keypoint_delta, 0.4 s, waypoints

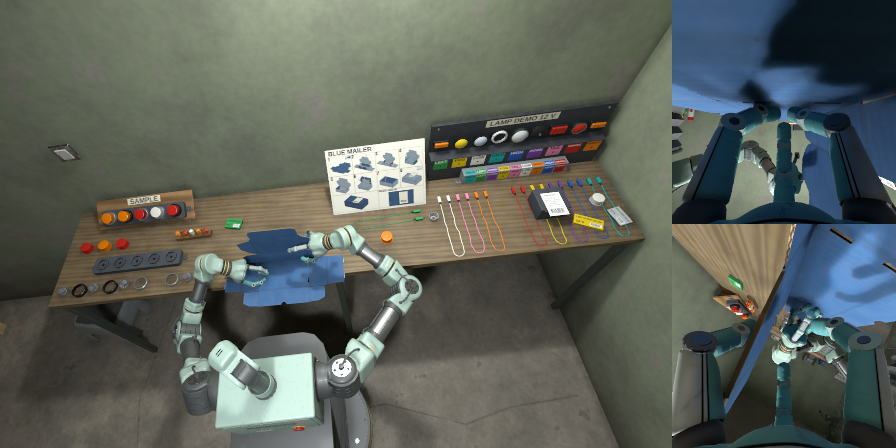R -278 1252 714, -84 53 14, -14 5 -99, 68, tips 0 -41 146, 37 21 147, -37 21 147. L -441 1368 664, 77 64 7, -39 38 84, 11, tips 0 13 146, 12 -6 146, -13 -7 147. Base. Camera 2238, -9 83 55, 99 10 0

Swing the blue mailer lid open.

R513524449482481485520526502t500501500i500500500m500500500 L500506501495506510505496489t500514505i506500502m501500499 B500500500
